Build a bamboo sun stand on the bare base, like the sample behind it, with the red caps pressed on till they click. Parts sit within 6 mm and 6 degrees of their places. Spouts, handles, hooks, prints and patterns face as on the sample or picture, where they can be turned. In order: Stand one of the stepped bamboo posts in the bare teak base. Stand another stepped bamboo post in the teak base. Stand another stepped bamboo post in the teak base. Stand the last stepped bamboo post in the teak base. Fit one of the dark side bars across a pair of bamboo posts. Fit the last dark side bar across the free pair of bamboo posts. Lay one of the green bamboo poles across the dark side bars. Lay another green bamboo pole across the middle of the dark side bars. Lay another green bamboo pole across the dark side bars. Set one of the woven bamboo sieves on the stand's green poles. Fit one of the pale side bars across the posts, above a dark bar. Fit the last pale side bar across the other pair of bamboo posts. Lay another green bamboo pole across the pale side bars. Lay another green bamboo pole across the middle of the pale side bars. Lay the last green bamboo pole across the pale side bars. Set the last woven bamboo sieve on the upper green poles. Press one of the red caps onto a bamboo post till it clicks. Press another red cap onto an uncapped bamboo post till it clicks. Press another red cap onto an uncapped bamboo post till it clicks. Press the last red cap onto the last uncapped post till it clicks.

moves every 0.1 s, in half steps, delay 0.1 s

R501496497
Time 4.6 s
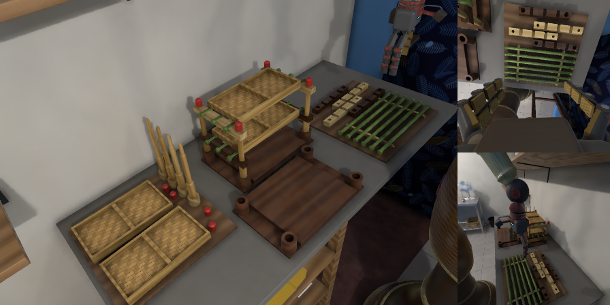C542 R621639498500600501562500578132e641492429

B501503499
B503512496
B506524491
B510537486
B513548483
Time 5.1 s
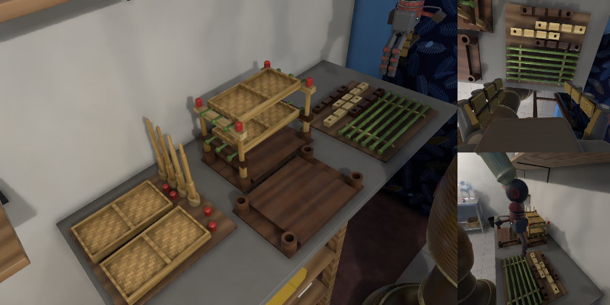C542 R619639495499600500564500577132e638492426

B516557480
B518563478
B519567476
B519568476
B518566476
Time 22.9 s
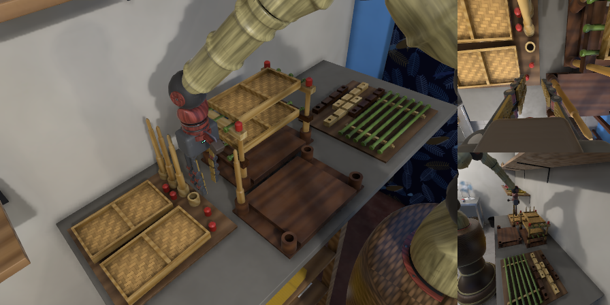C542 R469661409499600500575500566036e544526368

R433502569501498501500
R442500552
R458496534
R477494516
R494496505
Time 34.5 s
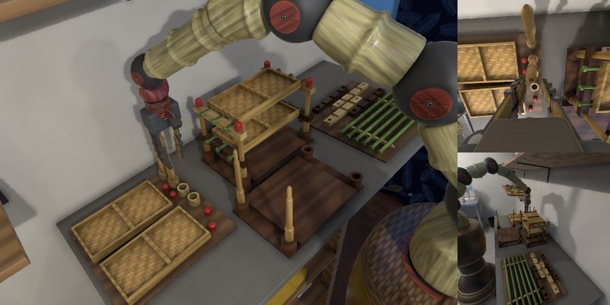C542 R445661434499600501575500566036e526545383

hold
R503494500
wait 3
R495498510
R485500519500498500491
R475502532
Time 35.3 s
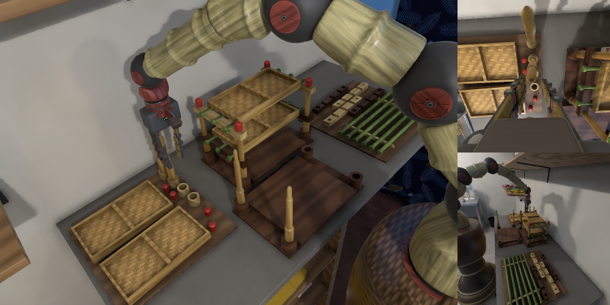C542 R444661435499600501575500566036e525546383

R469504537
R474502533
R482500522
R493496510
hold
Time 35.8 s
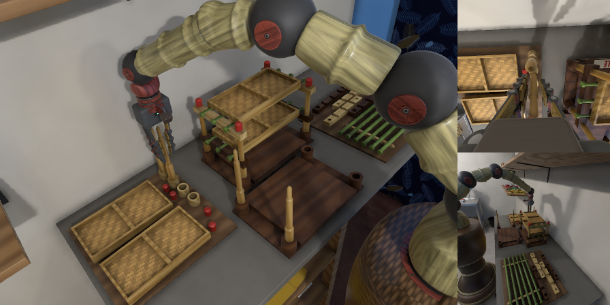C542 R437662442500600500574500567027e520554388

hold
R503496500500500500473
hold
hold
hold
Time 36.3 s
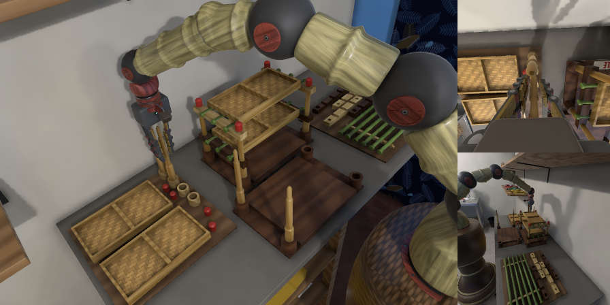C542 R437662443499600501574500567027e520555389

hold
hold
hold
hold
hold
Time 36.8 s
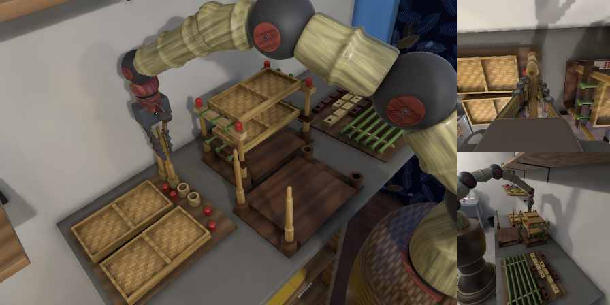C542 R437662443499600501574500567014e520555389

hold
R504492499
R504476499
R504458499
R506438497
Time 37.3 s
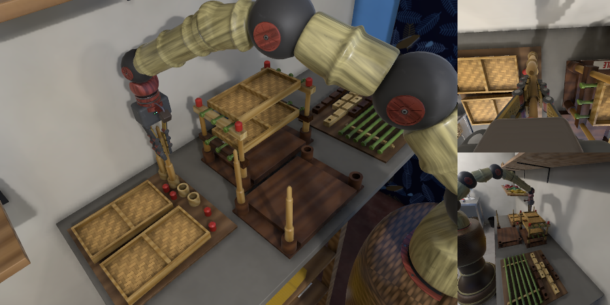C542 R437661443499600501574500567013e520554388

R513434493
R533440480
R556454463
R582468447
R596474442
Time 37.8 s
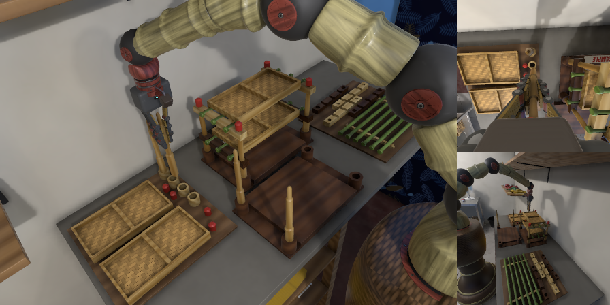C542 R442648439499600501574500567013e527543384

R604470444499502499500
R605462451
R604452459
R604446468
R607442476
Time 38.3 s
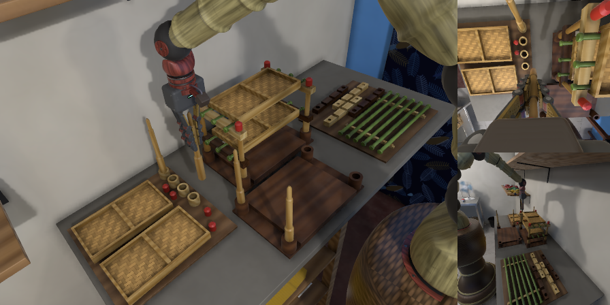C542 R467640426498600501575500566013e546525372

R609442482
R612450491
R615460496
R617474510
R617484525
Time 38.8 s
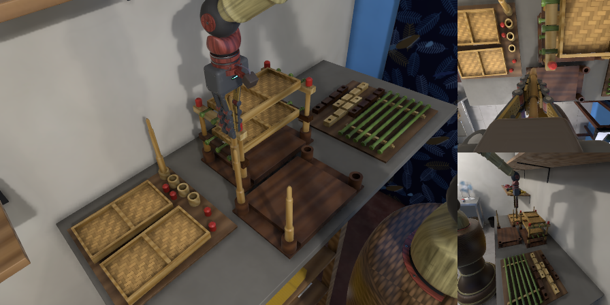C542 R494629422498600501575501566013e568513362

R612496543
R609504557
R601512569
R595518575
R590524580
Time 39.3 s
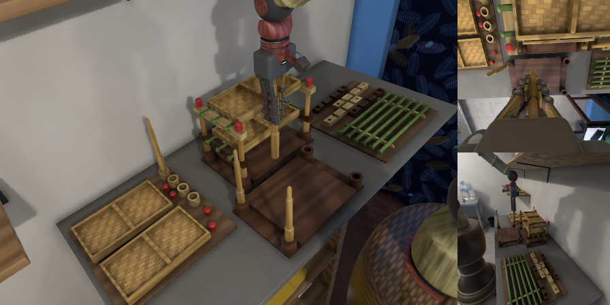C542 R521629432499600500575501566013e580511360

R587528583
R582534584
R577540584501498499500
R566550578
R552554567
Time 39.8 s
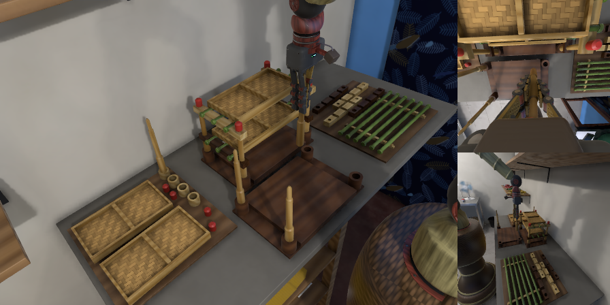C542 R541637452499600500575501566013e581514371

R531550542
R514538520
R504522504
hold
hold
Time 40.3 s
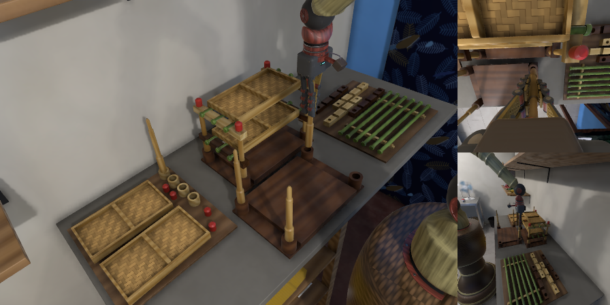C542 R549648462500600500575500567013e580519381

hold
hold
hold
hold
R497496497
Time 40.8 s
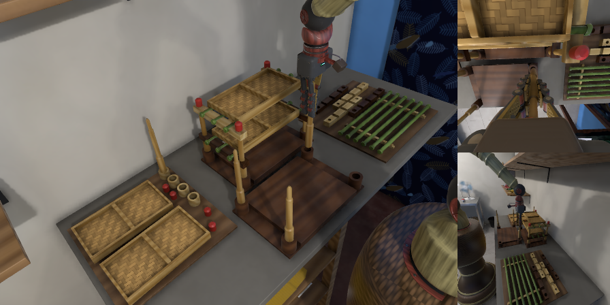C542 R548648462500600501575500567013e580519382

hold
hold
R501498499
hold
hold
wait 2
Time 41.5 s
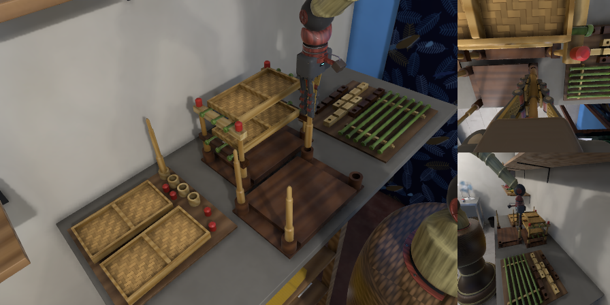C542 R548648462500600501575500567013e580519382

hold
R500508497
R500520497
R500526497
R500526497
R500534497
R502544496
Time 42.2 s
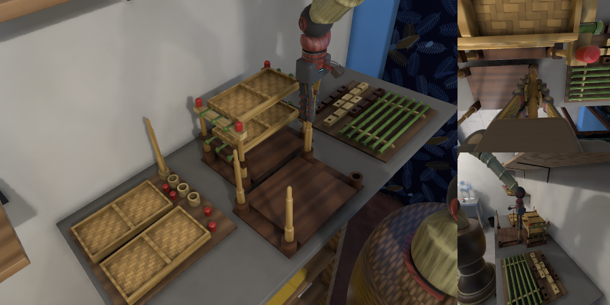C542 R548653462500600501575500567013e579520384

R503548497
R503542497
R502534496
R502526496
R503518494
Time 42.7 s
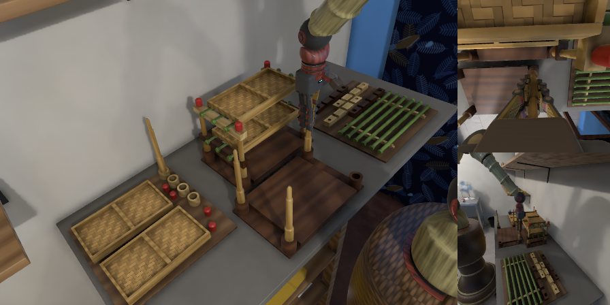C542 R548662462500600501575500567013e577524388

hold
hold
R501498499
hold
hold
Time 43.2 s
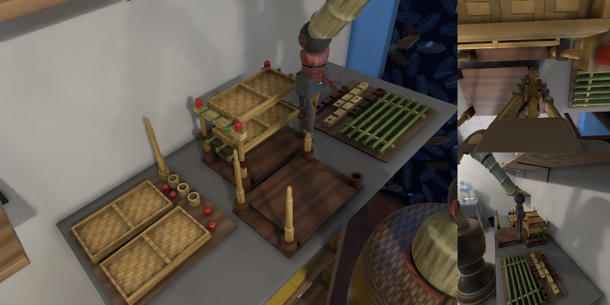C542 R548663462500600501575500567013e577524389

hold
R503496497
hold
hold
R500496497
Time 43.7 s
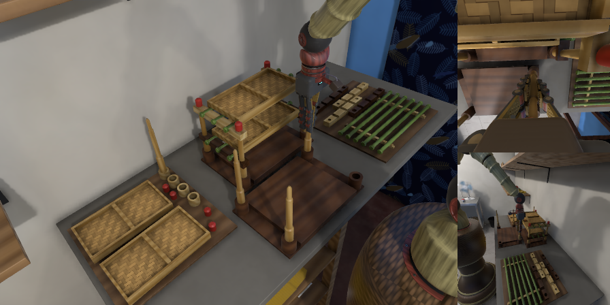C542 R548663462499600501575500567013e577524388

hold
R500496497500500500511
hold
hold
hold
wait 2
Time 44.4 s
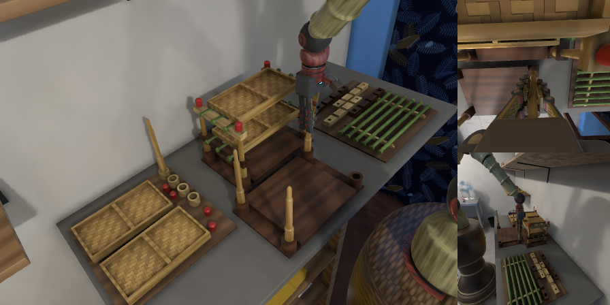C542 R548662462499600501575500567019e577524388

hold
hold
R507498490500500500505
R521502475
R534500460
R543490446
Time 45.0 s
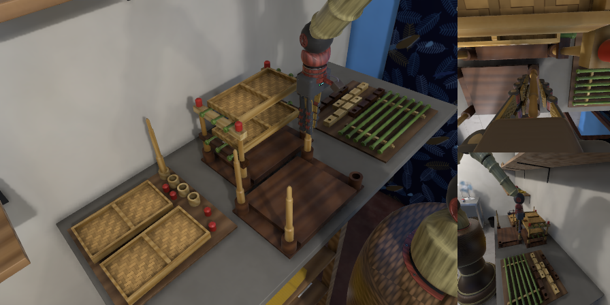C542 R549663460499600501575500567024e578523387

R530474439500500500512
R505462435
R471450437500502500500
R441442437
R421436440499502499500
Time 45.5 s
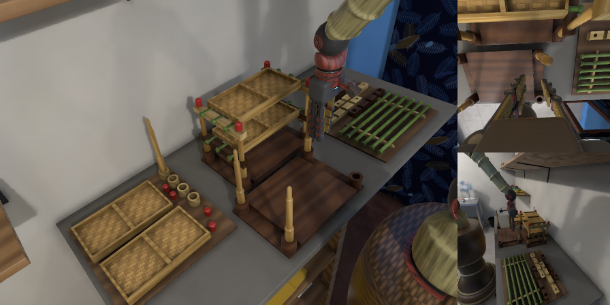C542 R553657446499600501575500566036e582517374

R411434444497502500500
R408436449497502500500
R405440452499502501500
R404442453499502501500
R401444456499502501500
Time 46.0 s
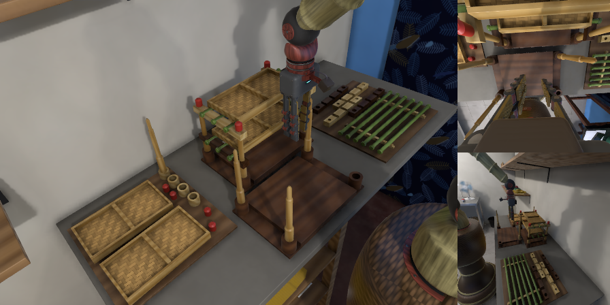C542 R531642432500600501576499565036e580512362

R398448459499502501500
R396454460
R392460464499502501500
R388470468
R386490478
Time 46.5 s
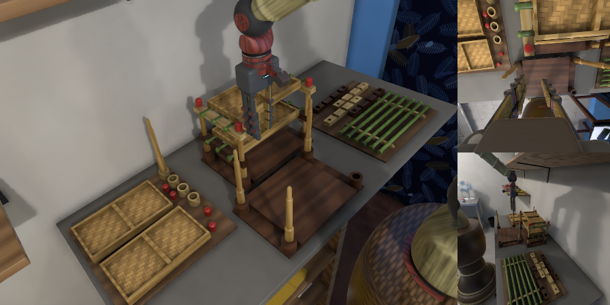C542 R506630422500600501577499564036e574511359

R387512491
R394536507
R402552524500498503500
R411564537
R417570543500496503500
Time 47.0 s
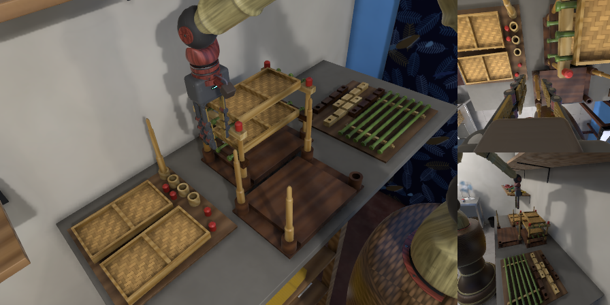C542 R478635421501600500577499564036e555519367

R421570547
R419568551500496503500
R418564556
R415560556
R412550553503498503500
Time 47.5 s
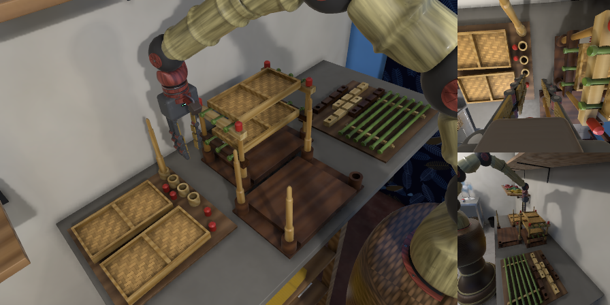C542 R457652433500600500575500566036e535536380

R412538547
R424524536
R443510524
R467500512
hold
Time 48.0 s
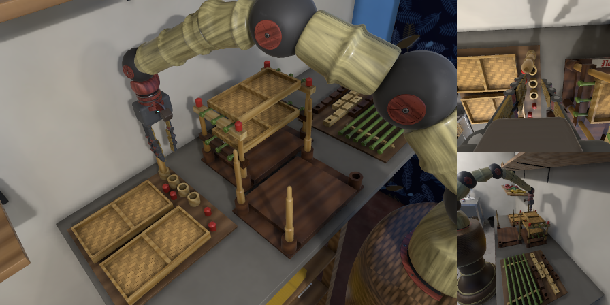C542 R437661443500600500575500566036e520555389

R500496500
hold
hold
hold
hold
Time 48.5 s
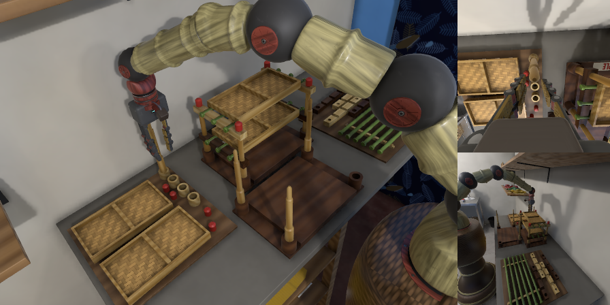C542 R435661444499600501575500566036e519556389

R506496500
hold
hold
hold
hold
hold
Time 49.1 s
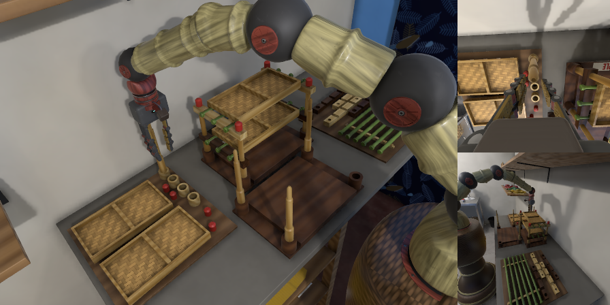C542 R435661444499600501575500566036e519556389

hold
R495496510
R487498521499500501491
R476500533
R471502539
R475500535
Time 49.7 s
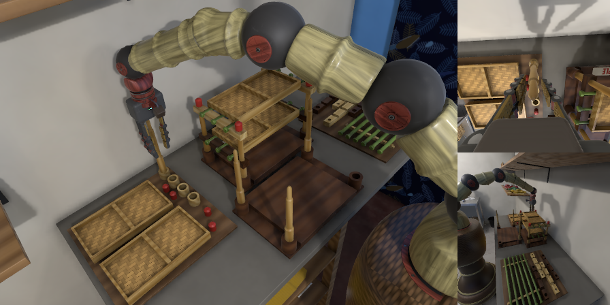C542 R431662449499600500575501566035e517561392

R484498524
R495494510
R501494501
hold
R504498499501500501473
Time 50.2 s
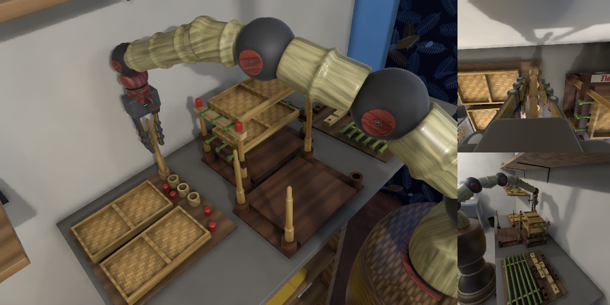C542 R428662453499600500575501566027e514568395

hold
hold
hold
hold
hold
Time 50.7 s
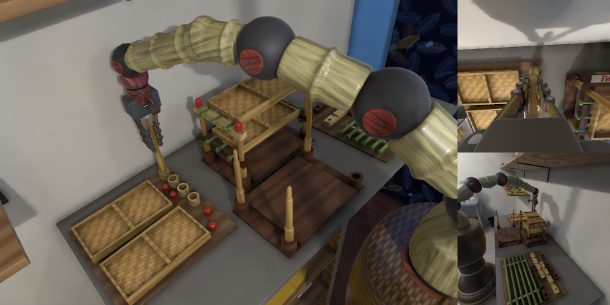C542 R428662453499600500575501566015e514567395

hold
hold
R503492500
R503478500
R504458499
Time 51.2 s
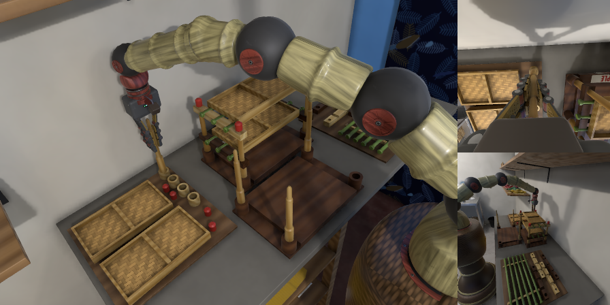C542 R428662453499600500575501566013e514567395

R507438496
R512428492
R527438480
R545454466
R568476447499500499500
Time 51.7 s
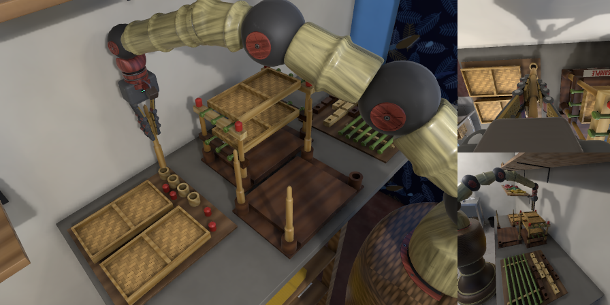C542 R431649451498600501575501566013e517559392

R585488436
R595494432499502499500
R597492434
R598484438
R599474442499502499500
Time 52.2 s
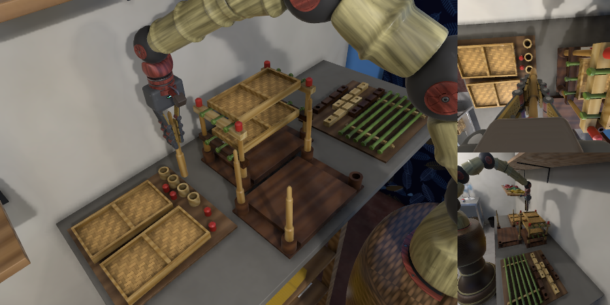C542 R452646435498600501575501566013e532538381

R599458451
R600448458
R600440469
R600438477500502497500
R601440485
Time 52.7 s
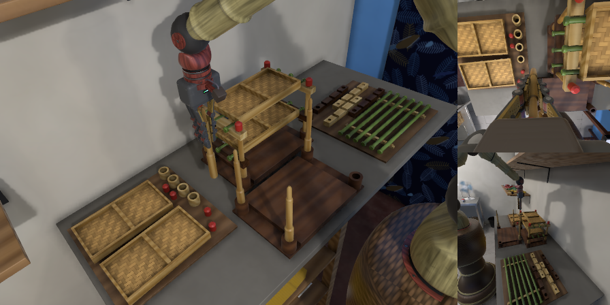C542 R476636424498600501576501565013e552521370

R606448488
R612458493497500497500
R616468498
R617478502
R619486503
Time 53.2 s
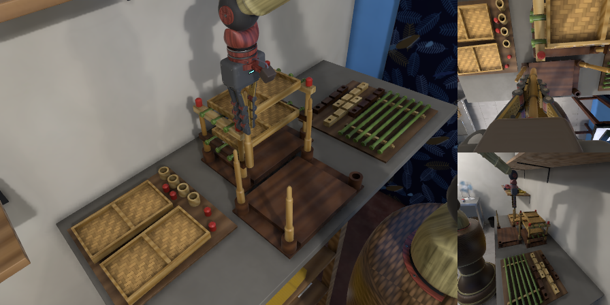C542 R503626421498600500576501565013e573512359

R619494506
R620500508
R620506511
R618512512500498497500
R617516513
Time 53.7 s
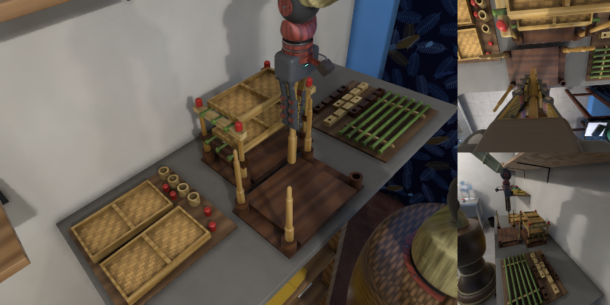C542 R532627422498600500576501565013e588508350

R617518513
R616522515501498499500
R616526515
R613532515
R608538516500498497500
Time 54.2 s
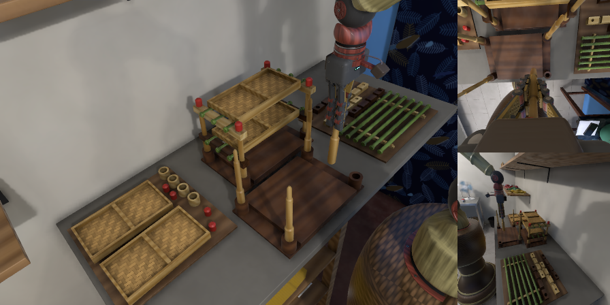C542 R560634425498600501575501566013e594508344

R593548514
R573554511
R544550506
R520538503
R506520503
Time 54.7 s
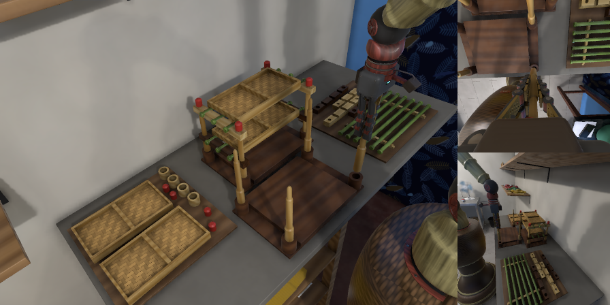C542 R578646428499600500575501566013e595510349

hold
hold
hold
hold
hold
hold
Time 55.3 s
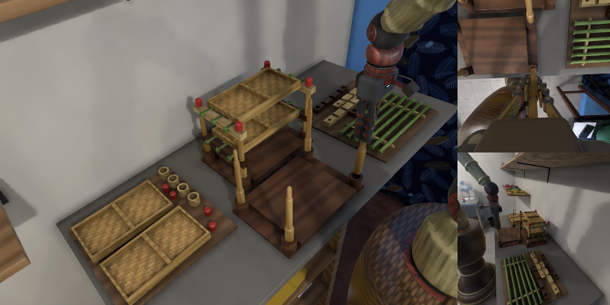C542 R578648428500600501575500566013e594510351

hold
hold
R500498497
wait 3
R502508496
R500520494
R499528496
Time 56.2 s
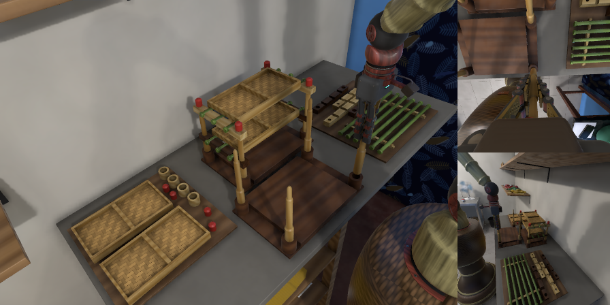C542 R578649428500600501575500566013e594510351

R499526499
R500532497
R500542497
R500546497
R500542497
